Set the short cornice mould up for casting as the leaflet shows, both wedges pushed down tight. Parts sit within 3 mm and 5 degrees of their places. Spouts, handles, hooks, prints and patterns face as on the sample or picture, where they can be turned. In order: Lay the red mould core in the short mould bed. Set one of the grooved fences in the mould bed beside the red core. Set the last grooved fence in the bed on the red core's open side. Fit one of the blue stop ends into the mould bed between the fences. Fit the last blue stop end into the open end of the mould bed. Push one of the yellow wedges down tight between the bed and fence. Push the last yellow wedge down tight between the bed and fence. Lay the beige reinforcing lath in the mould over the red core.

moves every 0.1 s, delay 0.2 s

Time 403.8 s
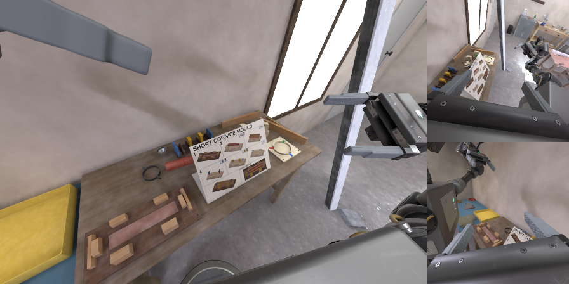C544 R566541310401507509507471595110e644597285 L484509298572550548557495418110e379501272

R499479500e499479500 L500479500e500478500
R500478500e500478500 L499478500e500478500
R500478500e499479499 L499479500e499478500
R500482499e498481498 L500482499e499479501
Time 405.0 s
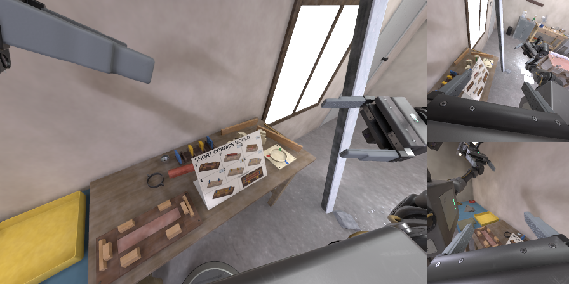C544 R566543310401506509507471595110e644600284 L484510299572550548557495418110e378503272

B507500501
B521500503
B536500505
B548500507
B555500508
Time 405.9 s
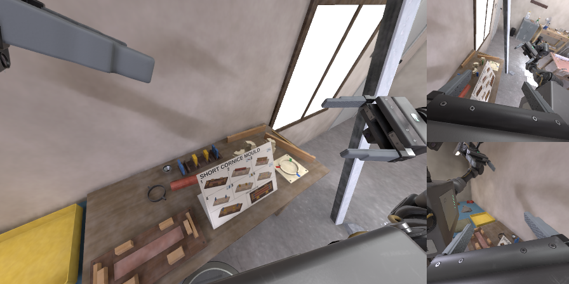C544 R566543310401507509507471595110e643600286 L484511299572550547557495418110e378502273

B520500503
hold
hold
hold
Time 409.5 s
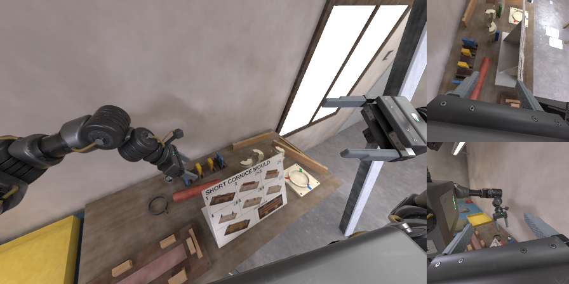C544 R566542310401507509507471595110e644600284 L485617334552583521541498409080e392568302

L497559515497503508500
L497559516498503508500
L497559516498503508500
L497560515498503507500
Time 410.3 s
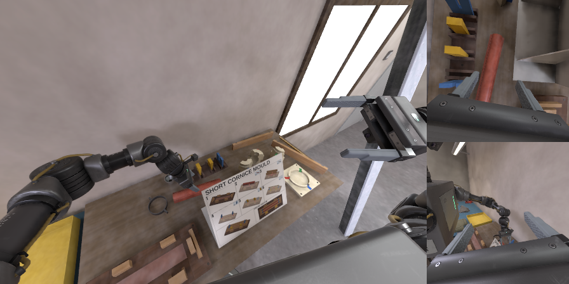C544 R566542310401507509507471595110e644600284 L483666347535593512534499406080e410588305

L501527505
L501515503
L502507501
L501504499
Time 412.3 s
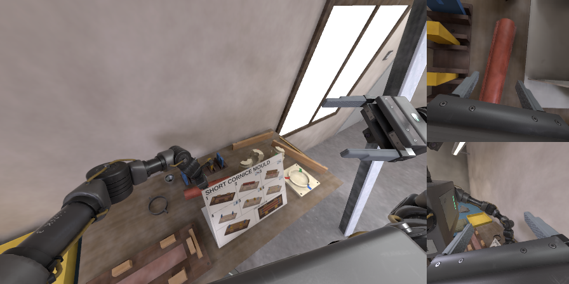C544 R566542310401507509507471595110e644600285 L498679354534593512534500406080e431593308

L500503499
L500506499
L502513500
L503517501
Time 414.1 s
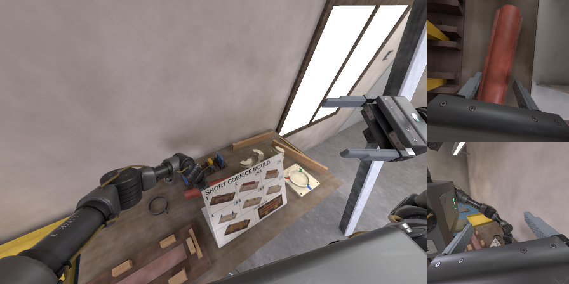C544 R566542310401507509507471595110e644600284 L500690355534593512534500406056e438598306

L500499500500500500490
L500494500500500500490
L500488500
L499477500
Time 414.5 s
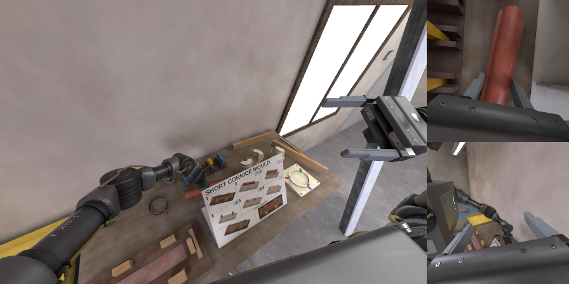C544 R566542310401506509507471595110e644600284 L500689354534593512534500406055e438598306

L495468498
L486458493
L476454486500499499500
L466455479
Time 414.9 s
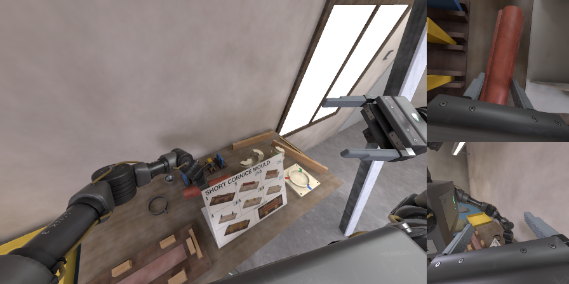C544 R566542310401506509507471595110e643600284 L497677353534593513535500406055e430593307

L459462474500498499500
L454469469500498500500
L453474466500497500500
L454480463
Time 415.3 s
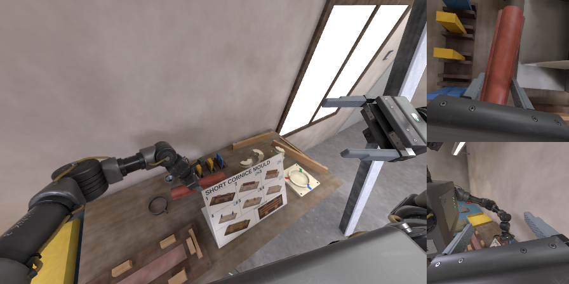C544 R566542310401506509507471595110e644600284 L481663342534593514537500407055e408587304

L454484460499498500500
L456488457499498500500
L459490455500497500500
L462494451500497500500
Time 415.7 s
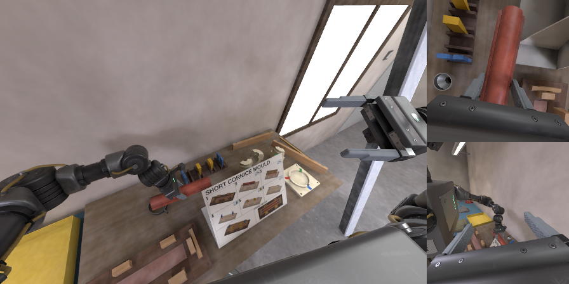C544 R566542310401506509507471595110e644600284 L466658329533593515540500408055e388584294

L465496448
L469500445499498500500
L473504442499497500500
L479508440
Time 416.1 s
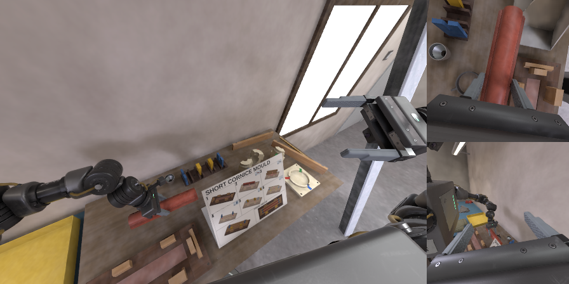C544 R566542310401506509507471595110e644600284 L452656310533593516543501410055e372584279

L485510441500498499500e478507458
L490514441500498500500
L494519442500498500500
L498525445499498500500
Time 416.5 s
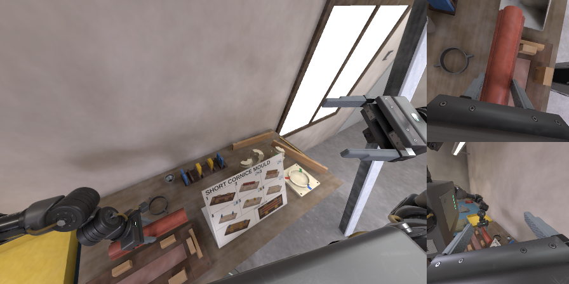C544 R566542310401507509507471595110e644600285 L445661287532593517546501411055e363588263

L500529450
L501531462
L501531476
L500524489
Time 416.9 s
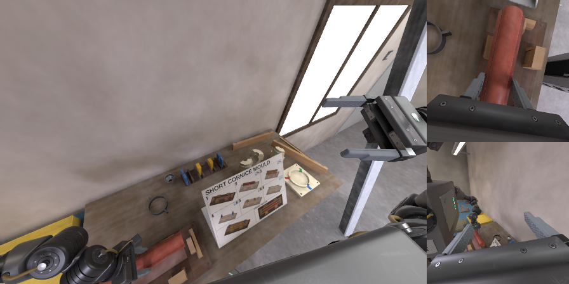C544 R566542310401507509507471595110e644600285 L445672268532593517548500412055e360597244

L500515496
L500507500
hold
hold
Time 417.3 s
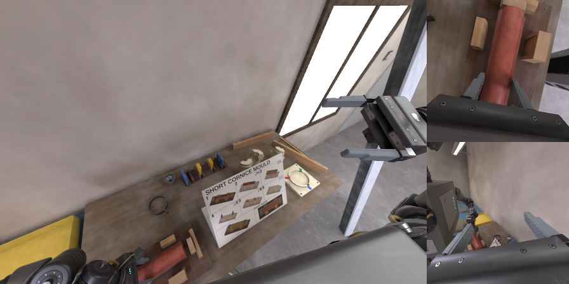C544 R566542310401507509507471595110e644600284 L445680265532593517548500412055e361601237

hold
L501503500
L501507500
L501510500
L501509499
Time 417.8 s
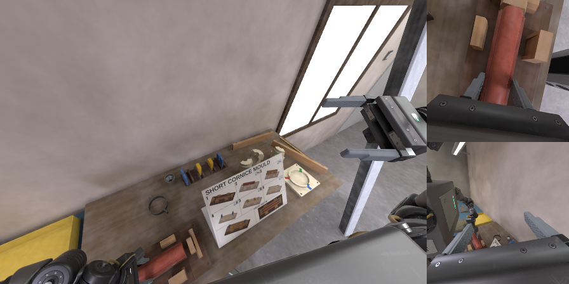C544 R566542310401507509507471595110e644600285 L445681265532593517548500412055e362602236

L500507499
L500505499
L500502500
hold
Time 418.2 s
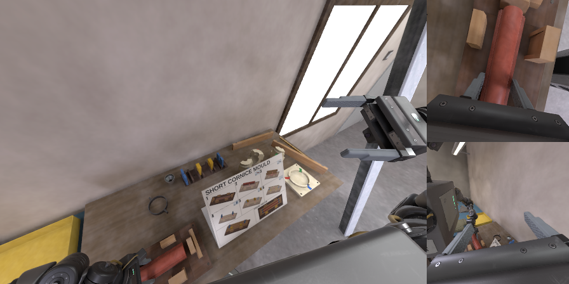C544 R566542310401507509507471595110e644600285 L445685265532593517548500412055e362604235

hold
L500501500500500500517
hold
hold
hold
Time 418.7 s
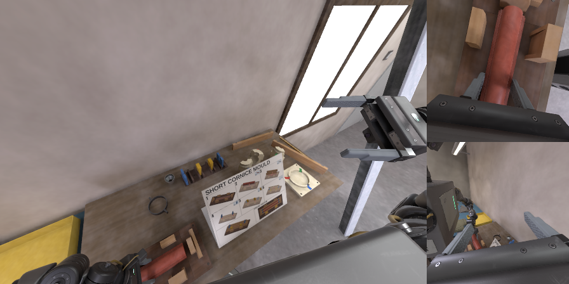C544 R566542310401507509507471595110e644600285 L446686265532593517548500412055e362604235

L500499500
L499495499
L498489499
L497480499e493487507
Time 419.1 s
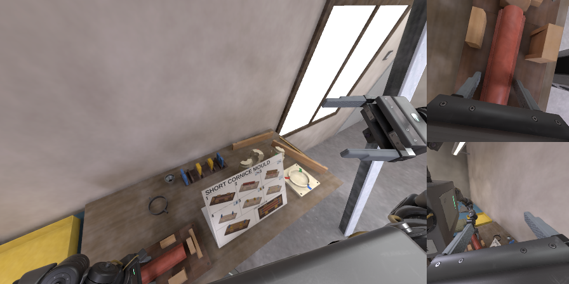C544 R566542310401507509507471595110e644600285 L446685265532593517548500412072e362604235

L496471500500500499500
L498465508501500497500
L503463519503501494500
L512464532505502490500
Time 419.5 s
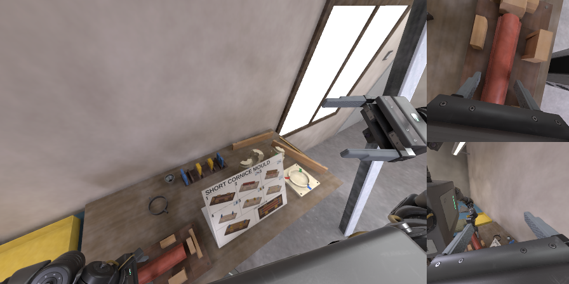C544 R566543310401506509507471595110e644600285 L444677265533593518548500412072e359598237

L521468541507503487500
L530472548508503484500
L535477549508503484500
L537481549508502484500
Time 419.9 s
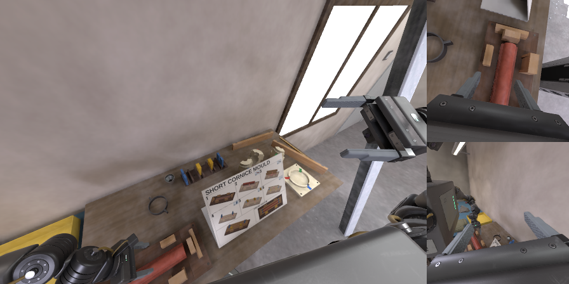C544 R566543310401506509507471595110e644600285 L450664278546586523545500411072e358594243

L538483548508502484500e514513522
L537483547508503484500
L535483544507503485500
L529485538506502489500
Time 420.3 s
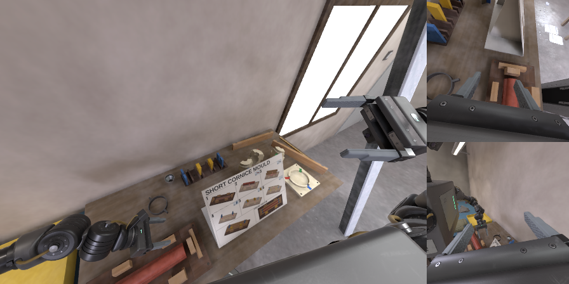C544 R566543310401507509507471595110e644600285 L466655299566569530542500409072e364599252

L523487532504501492500
L515490522
L510493514
L505496506
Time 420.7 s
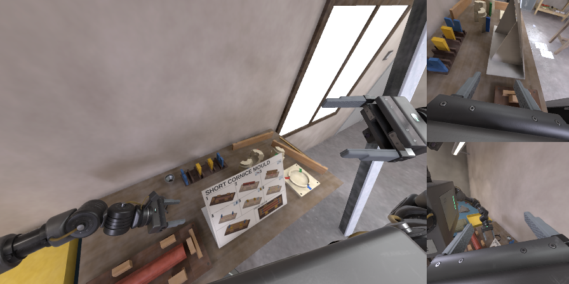C544 R566543310401507509507471595110e644600284 L475651311574559532539500408072e369602260

hold
L499500500
hold
hold
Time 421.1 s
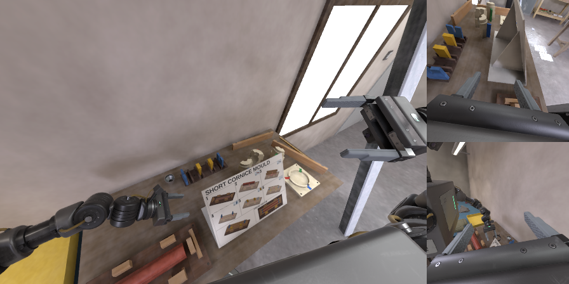C544 R566543310401507509507471595110e644600285 L477649314574559532540500408072e370602262

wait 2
B500500504
B499500511
B498500521
B497500529
B497500537
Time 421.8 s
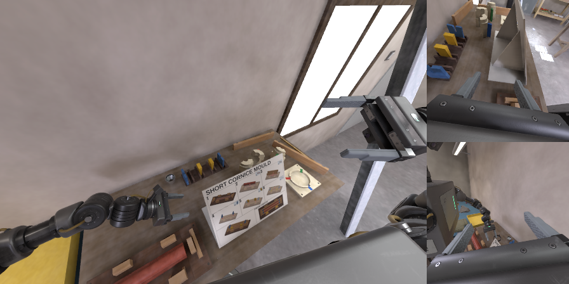C544 R566543310401506509507471595110e643600284 L477649314574559532540500408072e370602261

R498500500 B497500544
L499500500 B496500551
L499500500 B495500557
B494500563
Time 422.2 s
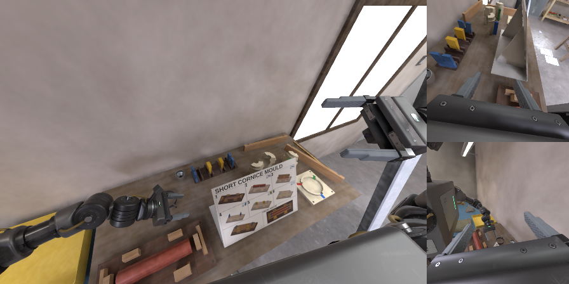C544 R565543310401507509507471595110e644600285 L477649314574559532540500408072e370602261

B494500568
B494500574
B494499578
L499500500500499500500 B493499581
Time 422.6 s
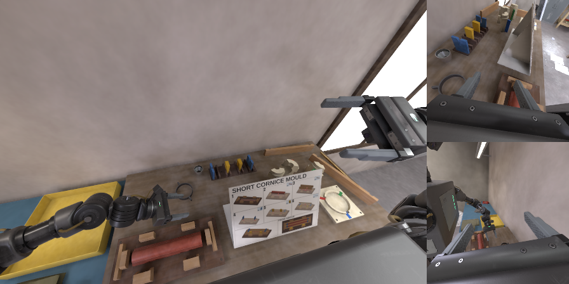C544 R565543310401506509507471595110e642600288 L477649314574559532540500408072e369602257

B493499581
B493499583
R500499499 B493499584
B493499585
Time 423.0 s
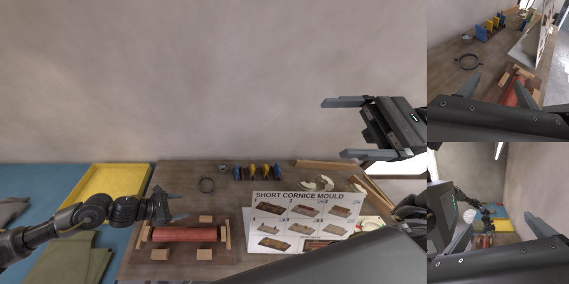C544 R565543310401507509507471595110e644600285 L477649314574559533540500409072e370602261

B493499583
B493499580
B493499578
B494499574
